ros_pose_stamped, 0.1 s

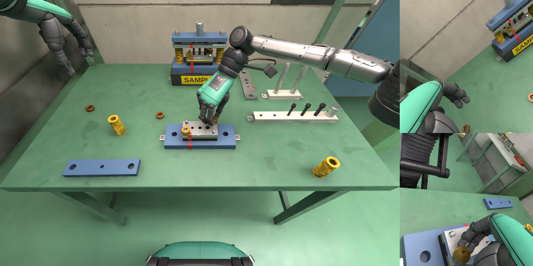R 501 -43 77, 1 1 -100, -69 72 0, 17, tips 13 32 124, 25 64 125, 6 63 125, -10 40 62, -21 39 56. L 517 287 260, -1 0 -100, -100 0 1, 71, tips 15 -4 124, 24 -89 125, 6 -89 125, -10 -40 66, -21 -39 59. Base. Head 0 44. Camera 138 0 462, 62 0 -79, 0 -100 0
right_pose: {position: {x: 0.5011, y: -0.0431, z: 0.0774}, orientation: {x: -0.375, y: 0.927, z: 0.004, w: 0.008}}
right_gripper: {position: 0.0171}
right_thumb: {thumb_x: 0.0131, thumb_y: 0.0316, thumb_z: 0.1243}
right_index: {index_x: 0.0247, index_y: 0.0639, index_z: 0.1254}
right_middle: {middle_x: 0.0065, middle_y: 0.0635, middle_z: 0.1248}
right_ring: {ring_x: -0.0101, ring_y: 0.0401, ring_z: 0.0618}
right_little: {little_x: -0.0208, little_y: 0.0393, little_z: 0.0559}
left_pose: {position: {x: 0.5174, y: 0.2869, z: 0.2596}, orientation: {x: 0.708, y: -0.707, z: -0.006, w: 0.003}}
left_gripper: {position: 0.0706}
left_thumb: {thumb_x: 0.0152, thumb_y: -0.0037, thumb_z: 0.1243}
left_index: {index_x: 0.0236, index_y: -0.0893, index_z: 0.1253}
left_middle: {middle_x: 0.0059, middle_y: -0.0893, middle_z: 0.1254}
left_ring: {ring_x: -0.0102, ring_y: -0.0405, ring_z: 0.0660}
left_little: {little_x: -0.0211, little_y: -0.0393, little_z: 0.0592}
base: {forward: 0.0000, left: 0.0000, turn_left: 0.000}
head: {pan: 0.001, tilt: 0.771}

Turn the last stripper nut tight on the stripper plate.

right_pose: {position: {x: 0.5006, y: -0.0441, z: 0.0780}, orientation: {x: -0.126, y: 0.992, z: 0.004, w: 0.014}}
right_gripper: {position: 0.0022}
right_thumb: {thumb_x: 0.0192, thumb_y: 0.0526, thumb_z: 0.1163}
right_index: {index_x: 0.0222, index_y: 0.0518, index_z: 0.1217}
right_middle: {middle_x: 0.0061, middle_y: 0.0548, middle_z: 0.1213}
right_ring: {ring_x: -0.0101, ring_y: 0.0401, ring_z: 0.0588}
right_little: {little_x: -0.0209, little_y: 0.0393, little_z: 0.0545}
left_pose: {position: {x: 0.5171, y: 0.2869, z: 0.2598}, orientation: {x: 0.708, y: -0.707, z: -0.006, w: 0.003}}
left_gripper: {position: 0.0705}
left_thumb: {thumb_x: 0.0152, thumb_y: -0.0040, thumb_z: 0.1243}
left_index: {index_x: 0.0236, index_y: -0.0894, index_z: 0.1252}
left_middle: {middle_x: 0.0059, middle_y: -0.0895, middle_z: 0.1254}
left_little: {little_x: -0.0215, little_y: -0.0393, little_z: 0.0586}
base: {forward: -0.0001, left: 0.0000, turn_left: 0.000}
